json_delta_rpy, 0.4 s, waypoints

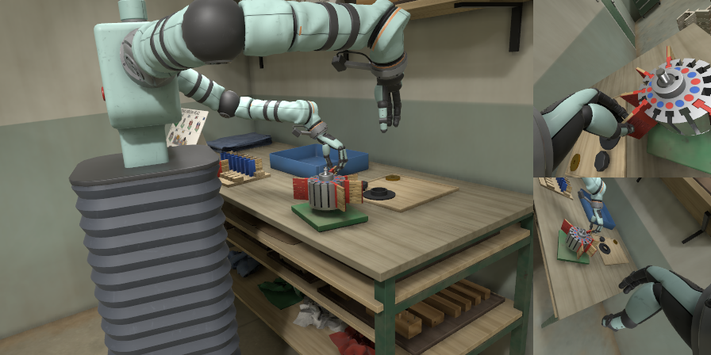R 440 -420 1153, 0 1 -100, 71 70 0, 52, tips 13 7 105, 17 72 105, 4 72 105. L 533 25 951, -2 -3 -100, -72 69 -1, 6, tips 13 -31 105, 17 -49 105, 4 -49 106. Base. Camera -17 -1131 1286, 26 93 -27, 95 -29 -8

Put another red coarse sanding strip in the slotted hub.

{"right": {"position": {"x": 0.0, "y": 0.6, "z": 0.2}, "thumb": {"thumb_x": 0.1, "thumb_y": -0.3, "thumb_z": 0.0}, "index": {"index_x": 0.0, "index_y": 0.3, "index_z": 0.0}}, "left": {"position": {"x": -20.9, "y": 47.2, "z": 34.9}, "grip": 0.22, "thumb": {"thumb_x": 0.0, "thumb_y": 6.2, "thumb_z": 0.0}, "index": {"index_x": 0.0, "index_y": -5.7, "index_z": 0.0}, "middle": {"middle_x": 0.0, "middle_y": -5.1, "middle_z": 0.0}}, "base": {"forward": -0.1, "left": 0.1, "turn_left": 0.0}}
